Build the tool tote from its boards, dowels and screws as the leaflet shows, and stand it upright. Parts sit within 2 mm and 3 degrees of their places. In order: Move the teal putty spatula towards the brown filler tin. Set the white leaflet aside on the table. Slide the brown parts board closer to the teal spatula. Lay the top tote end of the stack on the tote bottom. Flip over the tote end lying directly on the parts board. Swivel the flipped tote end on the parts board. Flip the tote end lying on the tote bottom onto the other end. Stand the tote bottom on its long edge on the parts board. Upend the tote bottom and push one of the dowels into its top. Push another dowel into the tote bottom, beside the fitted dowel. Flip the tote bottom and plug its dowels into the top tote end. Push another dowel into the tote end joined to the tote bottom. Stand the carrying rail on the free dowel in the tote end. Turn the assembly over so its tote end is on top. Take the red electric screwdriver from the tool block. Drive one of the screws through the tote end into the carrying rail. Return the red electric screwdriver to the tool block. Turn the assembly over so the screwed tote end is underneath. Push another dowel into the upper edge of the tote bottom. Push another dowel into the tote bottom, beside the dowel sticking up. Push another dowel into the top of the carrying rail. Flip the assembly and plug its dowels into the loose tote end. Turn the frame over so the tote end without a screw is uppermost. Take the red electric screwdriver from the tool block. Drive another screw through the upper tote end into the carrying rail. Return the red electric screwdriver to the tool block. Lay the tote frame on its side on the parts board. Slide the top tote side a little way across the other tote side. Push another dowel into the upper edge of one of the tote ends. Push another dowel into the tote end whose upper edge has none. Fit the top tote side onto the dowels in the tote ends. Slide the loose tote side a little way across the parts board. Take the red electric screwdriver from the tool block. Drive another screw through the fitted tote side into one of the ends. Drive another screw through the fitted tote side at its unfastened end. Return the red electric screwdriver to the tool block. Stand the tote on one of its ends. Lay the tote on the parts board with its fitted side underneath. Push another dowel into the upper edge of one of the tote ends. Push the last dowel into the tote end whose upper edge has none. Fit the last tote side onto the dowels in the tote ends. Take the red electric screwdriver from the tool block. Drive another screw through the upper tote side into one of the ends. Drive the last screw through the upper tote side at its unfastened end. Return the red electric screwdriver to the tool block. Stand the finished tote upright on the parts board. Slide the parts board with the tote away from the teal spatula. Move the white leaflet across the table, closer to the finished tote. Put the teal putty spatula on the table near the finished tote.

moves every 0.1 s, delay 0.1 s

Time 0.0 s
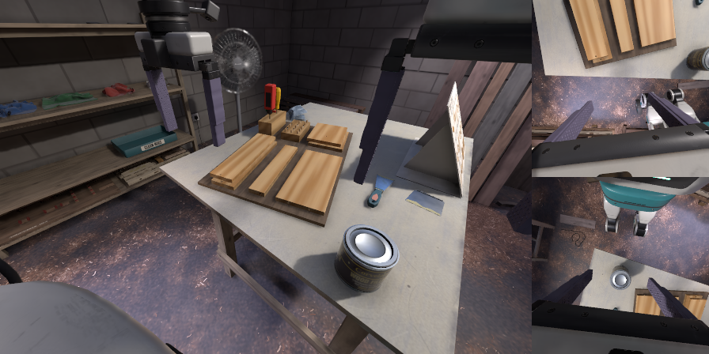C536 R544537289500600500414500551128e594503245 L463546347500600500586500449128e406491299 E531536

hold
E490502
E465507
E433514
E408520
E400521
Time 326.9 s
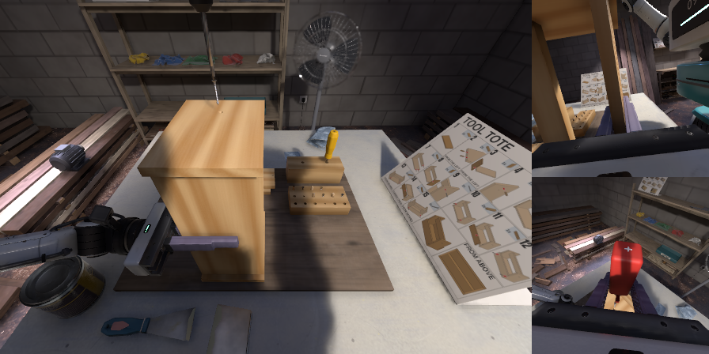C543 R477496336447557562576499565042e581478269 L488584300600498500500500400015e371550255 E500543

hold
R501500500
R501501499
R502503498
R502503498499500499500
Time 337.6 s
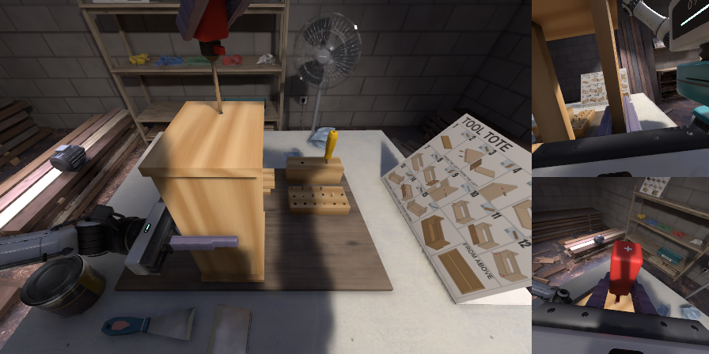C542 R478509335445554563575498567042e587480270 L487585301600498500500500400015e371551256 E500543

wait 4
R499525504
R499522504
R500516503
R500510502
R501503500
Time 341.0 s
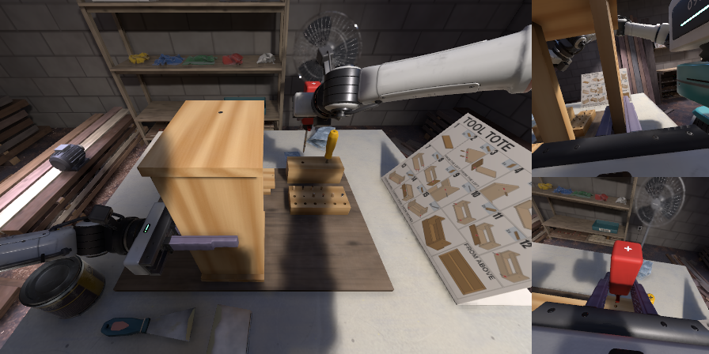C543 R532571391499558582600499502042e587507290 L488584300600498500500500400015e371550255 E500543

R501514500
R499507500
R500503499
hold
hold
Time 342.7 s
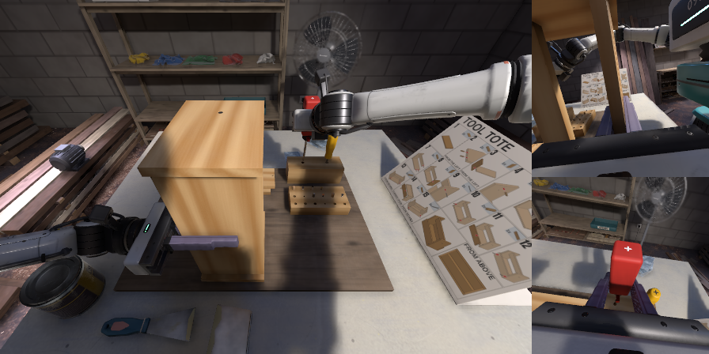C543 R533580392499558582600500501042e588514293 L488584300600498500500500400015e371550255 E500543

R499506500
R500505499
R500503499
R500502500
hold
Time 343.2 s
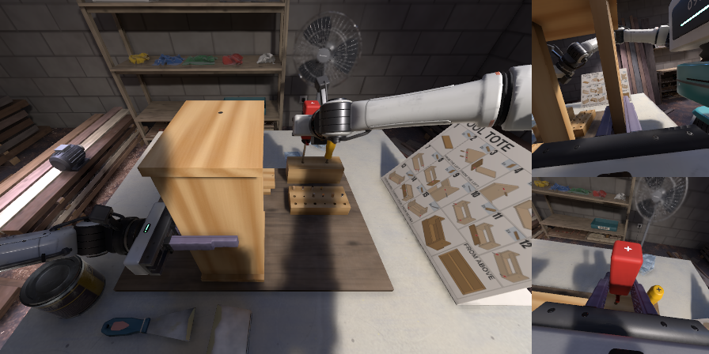C543 R533583392499557582600501501042e588516294 L488584300600498500500500400015e371550255 E500543

hold
hold
hold
R500502500
R500506500
R500512500
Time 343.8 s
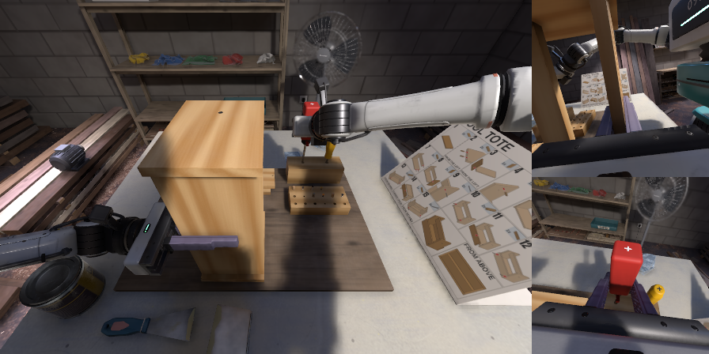C543 R533584392499557582600501501042e588517294 L488584300600498500500500400015e371550255 E500543

R500517500e498508503
R500519500e496509504
R500519500
R500516500
R500512500
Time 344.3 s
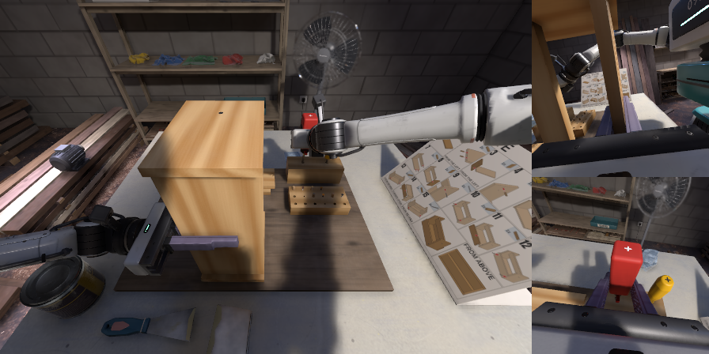C543 R533593392499557582600501501042e587522295 L488584300600498500500500400015e371550255 E500543

R500507500
R500505501500500500522
hold
R500501500
hold
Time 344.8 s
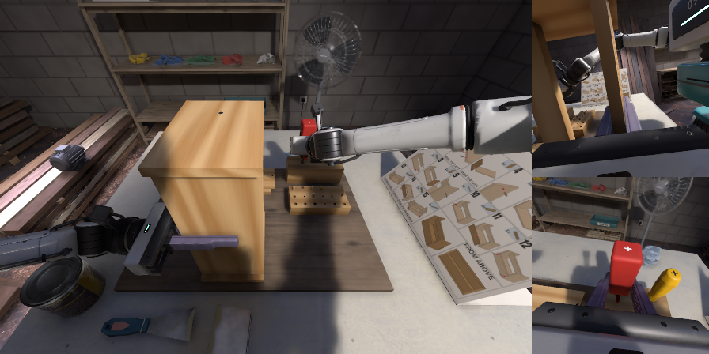C543 R533597393499557582600501501046e586525296 L488584300600498500500500400015e371550255 E500543

hold
hold
hold
hold
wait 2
R500498497 L500497500
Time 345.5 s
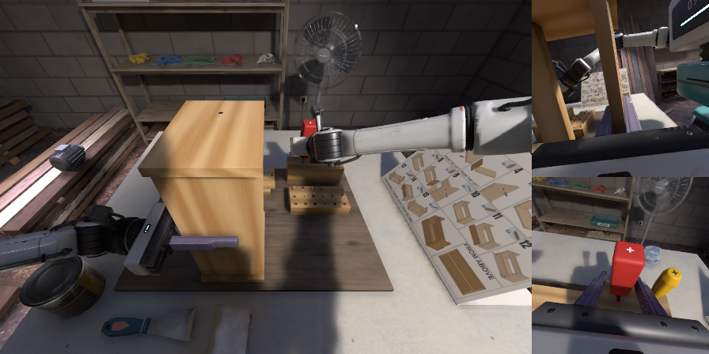C543 R533598393499557582600501501064e587525296 L488584300600498500500500400015e371550255 E500543

R500495493 L499494500
R500490487 L499487501
R500487481e508486494 L500482501
R500485478 L500480501504501500500
R501485478 L499482500506503499500
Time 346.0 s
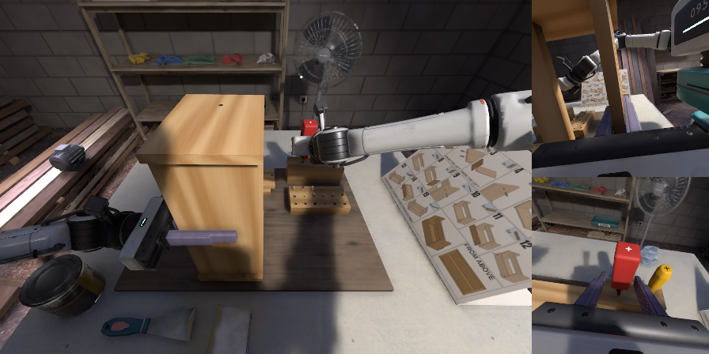C543 R533593386498557582600501501064e589521294 L487580300600499500500498400015e370548254 E500543

R503485478499501501500 L499487501510507499500
R507485477497503502500 L498494502515511500500
R513487475494507505500e514485488 L497499504519514500500
R520489474491511508460e515485486 L496502505522516500500
R528490474488515511460 L496504505523518501500
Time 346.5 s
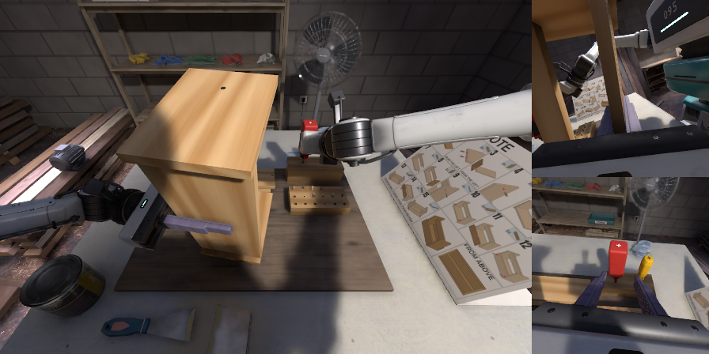C543 R537585373501562579600506494064e597514289 L486577302598501480480521404015e374547261 E500543

R533491473486518513460 L496505505523518501500
R535492473485519514500 L496505506522517500500
R535492472485520515474 L495506506522517500500
R534492472485520515500e523497477 L494507507522518501500
R534491472484519515500 L494506508523518500500e524491524
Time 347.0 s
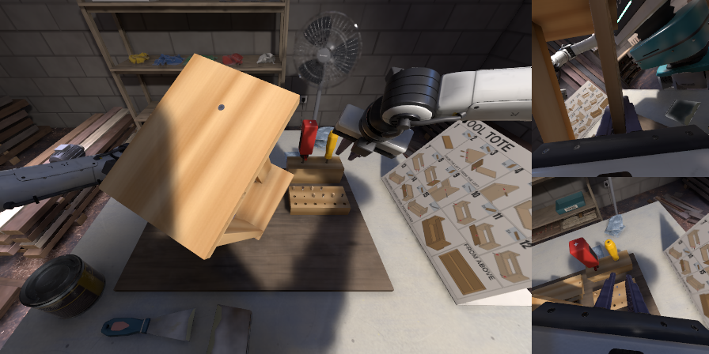C543 R555580358506581558587525457024e610511277 L483581305585519450449555434015e385547276 E500543

R534491472484519514500 L495506508523518500500
R533490471484520514500 L495506508522517500500
R532490471484520515500 L496507509521517500500
R533490472485520515500 L499507509521518500500
R533490472485520514500 L504507509521519500500
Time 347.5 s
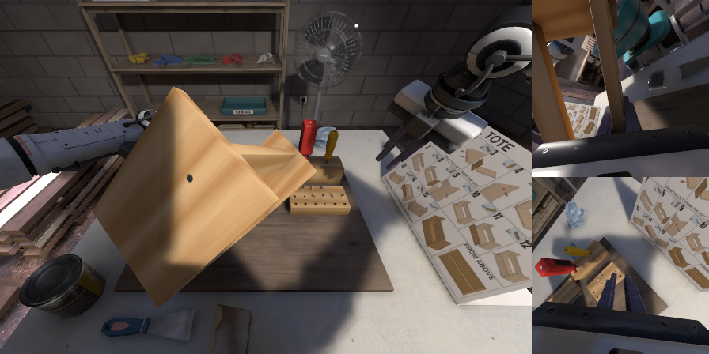C543 R573575342497595531557527422019e622512265 L480586309563545436432572483015e398542288 E500543

R532489472484520514500 L509508510520519500500
R531488472484519515500 L515509511519519500500
R531488473485519515500 L519509511518519501500
R530489474486518513500 L524508511518520501500
R527490476487517512500 L526509512518520501500
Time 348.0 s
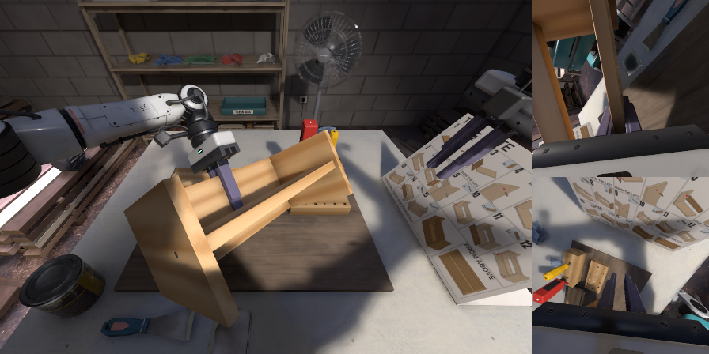C543 R591569327477597508518512402019e630518253 L487592315536571440434565538015e415537296 E500543

R519492483490513509500 L526509513518520500500
R512495489493507506500 L526509513518519500500e533488505
R505497495496503502500 L527508513518519500500
R502499498499501500500 L527507513517520501500
L527507514517520501500
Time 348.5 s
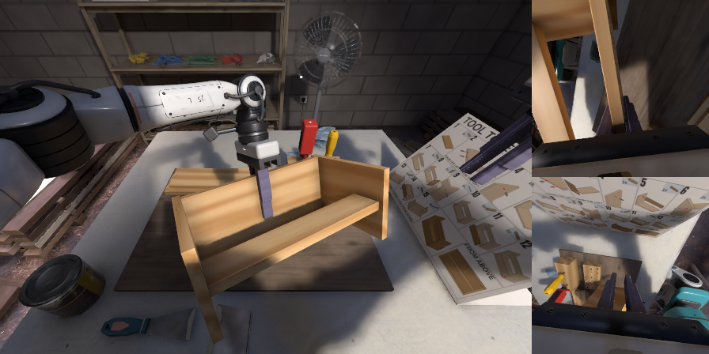C543 R598565320466594500500500400019e633521249 L502599323512592462457540581015e435530300 E500543

L527507514517519501500
L527507514516519501500
L526508513515519501500
L521510511512515501500
L515514507508510501500
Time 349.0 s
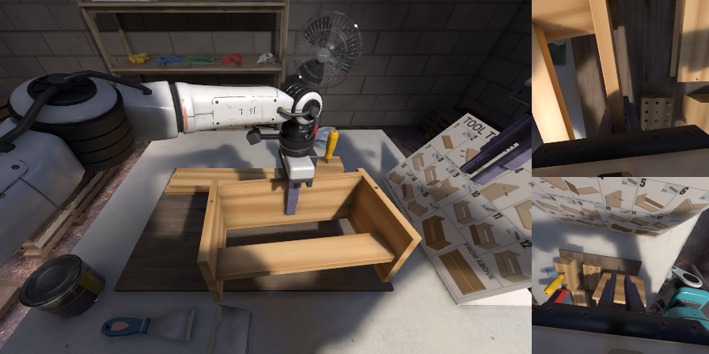C543 R598565320466594500501500400019e633521249 L517605331500600493492506600015e451527299 E500543

L508519504504505500500
L504521501501502500500
L500516499
L500510498
L499505499
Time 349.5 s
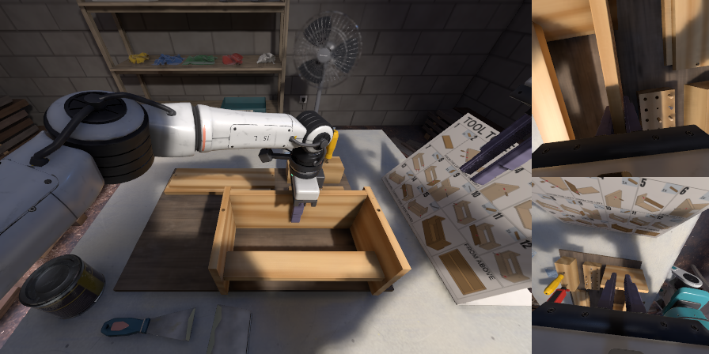C543 R598565320466594500501500400019e633521249 L520616333498600502500498600015e455531299 E500543

L500503499
L500501500
hold
hold
hold
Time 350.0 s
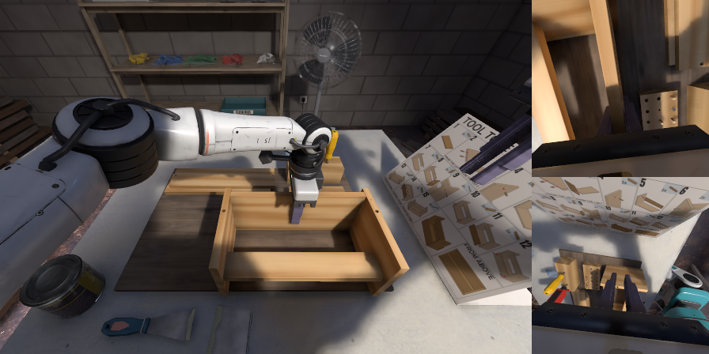C543 R598565320466594500501500400019e633521249 L520617333498600500500500600015e456533299 E500543

R500500500
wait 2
L500502499500500499530
L500500500
L500498500
L500497500
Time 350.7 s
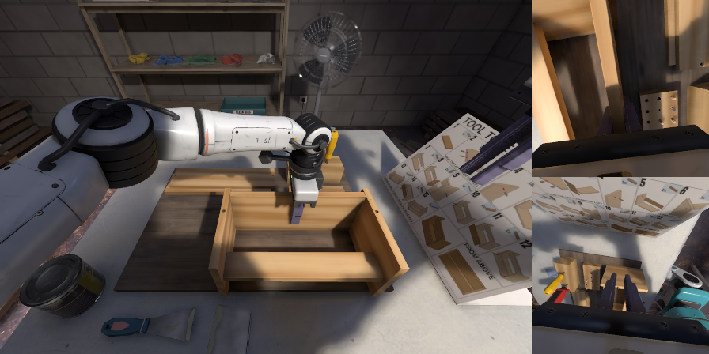C543 R598566320466594500501500400019e633521249 L520617333498600500500500600015e456533299 E500543

L500496500
hold
hold
hold
hold
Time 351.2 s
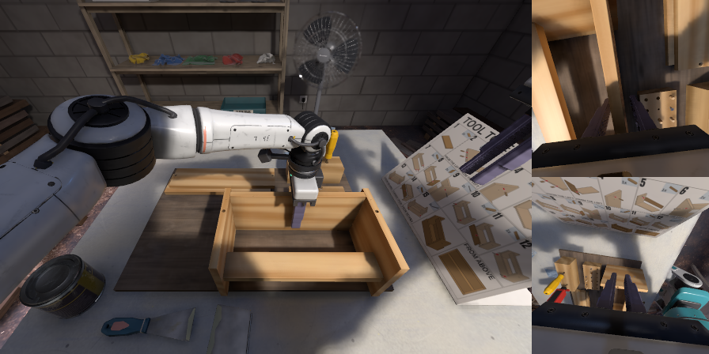C543 R598565320466594500501500400019e633521249 L520616333499600500500500600045e455532299 E500543

hold
L500501500
hold
hold
hold
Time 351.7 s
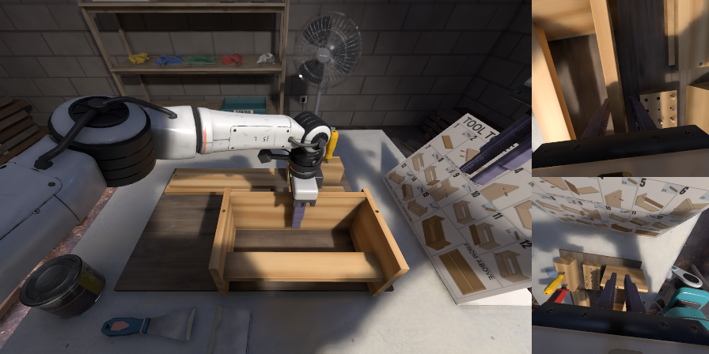C543 R598565320466594500501500400019e633521249 L520616333499600500500500600045e455532299 E500543

hold
L501491500
L501480500
L500465500
L500455500
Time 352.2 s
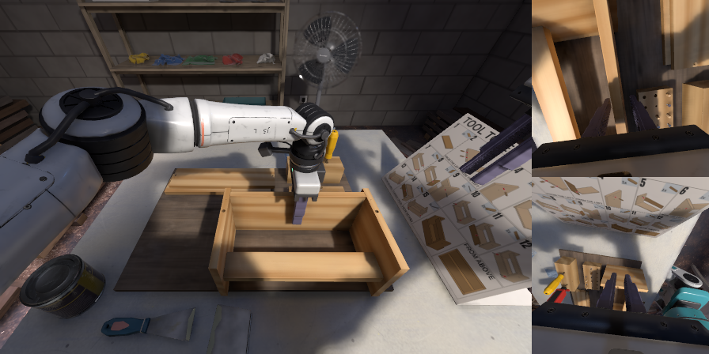C543 R598565320466594500501500400019e633521249 L520610333499600500500500600045e455530299 E500543

L500449500
L498450500500500501500
L487457502500500503500
L473466505500500505540
L455475509499500506540e477481498
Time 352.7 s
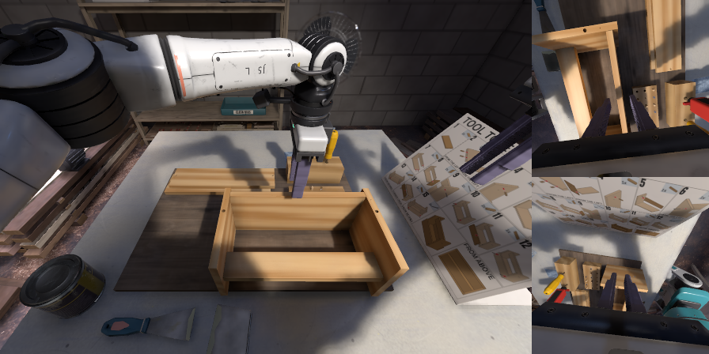C543 R598566320466594500501500400019e633521249 L516584333496600501500499600045e453517297 E500543

L443483512499500508540
L437487512500500509540
L436488512500500510540
L436487513500500510540
L437487513500500510528
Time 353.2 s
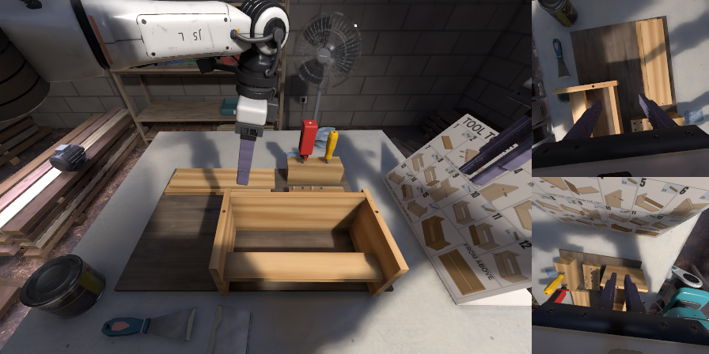C543 R598566320466594500501500400019e633521249 L484576340481598500500499600098e437510296 E500543

L438488512500500509500
L443488511500500509500
L457491508499500507500
L473495505499500504500
L487497503500500503500
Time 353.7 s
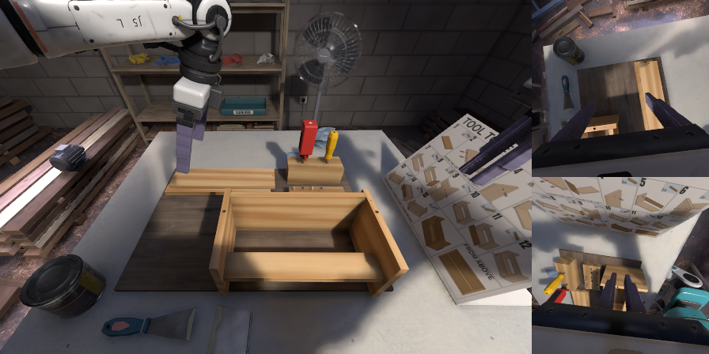C543 R598566320466594500501500400019e633521249 L455570345468595500500500600115e424507293 E500543

hold
hold
hold
B501500500
B509500500
